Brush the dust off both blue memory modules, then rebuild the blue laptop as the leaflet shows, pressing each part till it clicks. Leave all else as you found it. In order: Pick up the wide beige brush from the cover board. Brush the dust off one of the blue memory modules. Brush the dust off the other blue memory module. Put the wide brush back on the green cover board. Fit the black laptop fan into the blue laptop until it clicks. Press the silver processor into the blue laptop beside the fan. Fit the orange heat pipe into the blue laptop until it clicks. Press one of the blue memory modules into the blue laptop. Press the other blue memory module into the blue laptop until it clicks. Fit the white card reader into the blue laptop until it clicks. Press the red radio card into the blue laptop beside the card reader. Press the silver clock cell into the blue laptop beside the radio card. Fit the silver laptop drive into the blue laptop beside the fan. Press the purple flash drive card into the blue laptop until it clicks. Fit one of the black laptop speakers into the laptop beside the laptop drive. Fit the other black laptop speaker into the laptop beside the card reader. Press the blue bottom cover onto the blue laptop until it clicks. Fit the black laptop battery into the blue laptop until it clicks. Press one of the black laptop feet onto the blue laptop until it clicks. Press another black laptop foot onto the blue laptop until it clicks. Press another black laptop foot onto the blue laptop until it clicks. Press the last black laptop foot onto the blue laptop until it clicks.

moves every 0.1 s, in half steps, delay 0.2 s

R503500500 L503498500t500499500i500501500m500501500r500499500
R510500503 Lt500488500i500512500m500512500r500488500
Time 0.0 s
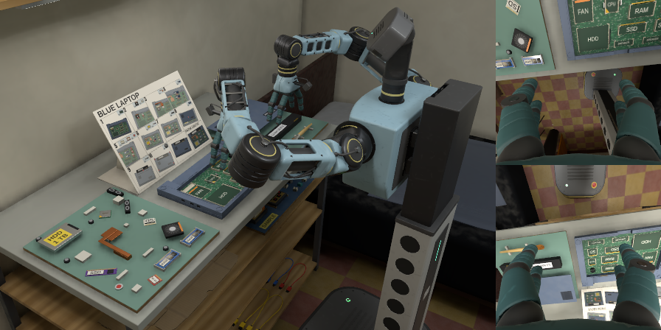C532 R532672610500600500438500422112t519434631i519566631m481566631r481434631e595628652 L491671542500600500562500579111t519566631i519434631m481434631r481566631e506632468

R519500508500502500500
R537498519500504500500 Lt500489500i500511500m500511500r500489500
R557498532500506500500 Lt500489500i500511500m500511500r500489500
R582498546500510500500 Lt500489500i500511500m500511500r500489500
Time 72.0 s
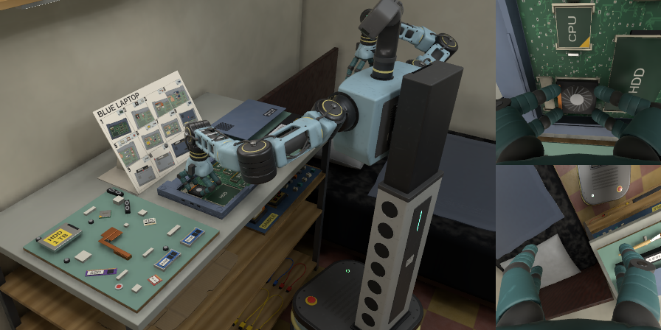C532 R612672687500600500415500447112t519434631i519566631m481566631r481434631e682645690 L461723569495600502586505449039t519526610i519471613m481471613r481526611e506656507

hold
hold
hold
hold
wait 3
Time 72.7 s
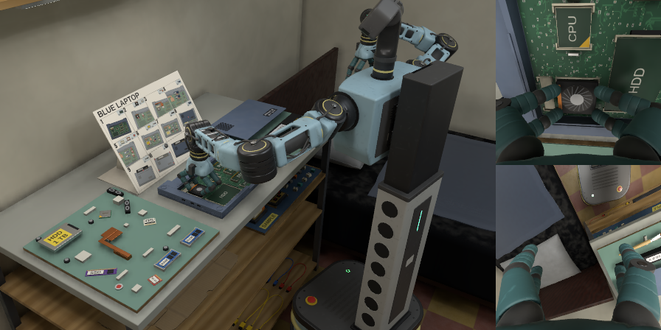C532 R612672687500600500415500447112t519434631i519566631m481566631r481434631e682645691 L462723570495600502586505449039t519526610i519471613m481471613r481526611e506656507

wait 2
L498520494t500494498i500512496m500512496r500490496
L499508496t500498499i500504499m500504499r500497499
L499488496t500501501i500498502m500498502r500501501
L500464497t500502502i500494504m500494504r500502502
L502446499
L504438502t500503502i500499501m500498501r500502502
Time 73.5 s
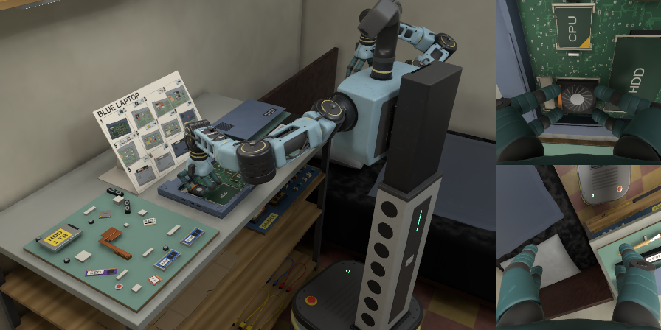C532 R611672687500600500415500447112t519434631i519566631m481566631r481434631e682645691 L461721569496600501586504449043t519527612i519468615m481468616r481527612e506657506

L506452501i500503497m500503497
Lt500501501i500504497m500504497r500501501
hold
hold
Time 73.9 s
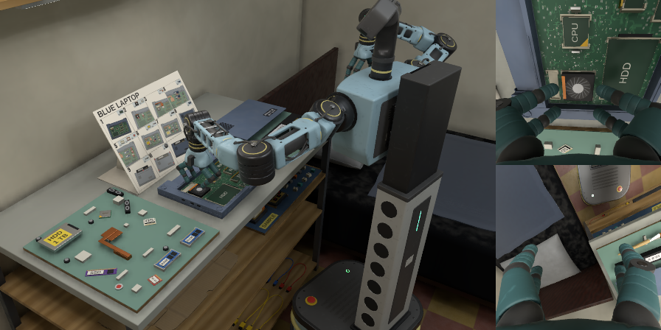C532 R611672687500600500415500447112t519434631i519566631m481566631r481434631e682645690 L462715570496600501586504449043t519529613i519470614m481469615r481529613e507656506

hold
hold
B500501500
B498508500
B495521501
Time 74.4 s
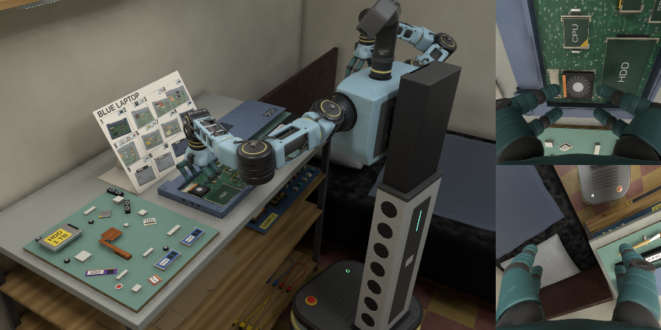C532 R611672687500600500415500447112t519434631i519566631m481566631r481434631e682645690 L462714570497600501586503449042t519529613i519471614m481470614r481529613e507656506

B491536502
B488548502
B486555502
B486556502
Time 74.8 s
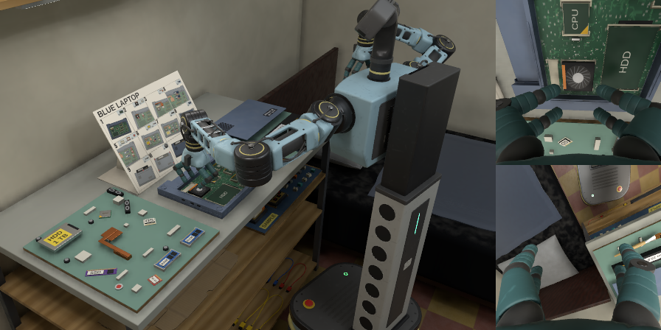C532 R606672679500600500415500447112t519434631i519566631m481566631r481434631e674645680 L457714561496600500586503449042t519529613i519471614m481470614r481529613e500656495

B487552502
B489542502
B493529501
B497514501
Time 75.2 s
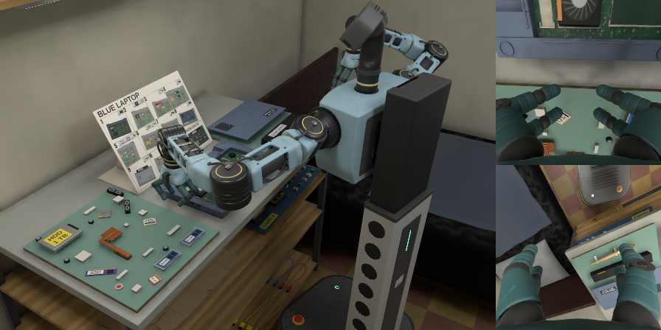C532 R592671658500600500416500446112t519434631i519566631m481566631r481434631e662645662 L444715540497600501586503450042t519529613i519471614m481470614r481529613e489656476

hold
hold
hold
hold
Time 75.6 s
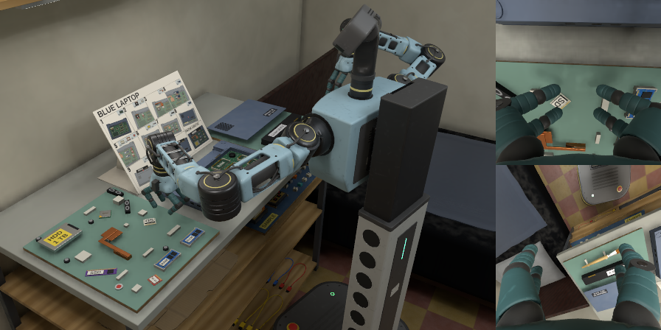C532 R590672655500600500416500446112t519434631i519566631m481566631r481434631e660645658 L441714536496600500586503450042t519529613i519471614m481470614r481529613e487656473

hold
hold
hold
hold
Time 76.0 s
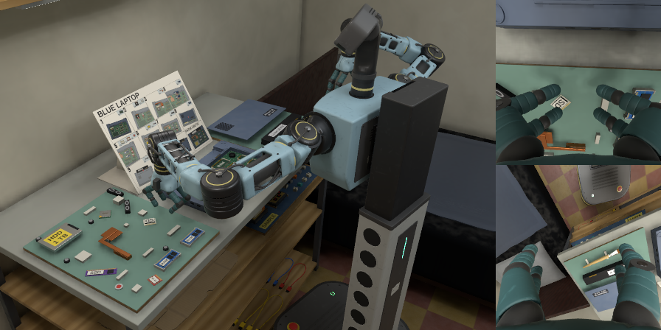C532 R589672654500600500416500446112t519434631i519566631m481566631r481434631e660645659 L441714535497600501586503450042t519529613i519471614m481470614r481529613e487656472

L493498500498506501500t500497497i500503497m500504497r500497497
L478498501497514502500
L456500501494528502500i500503497m500503497
L432500504492540503500t500498498i500503498m500502498r500498498
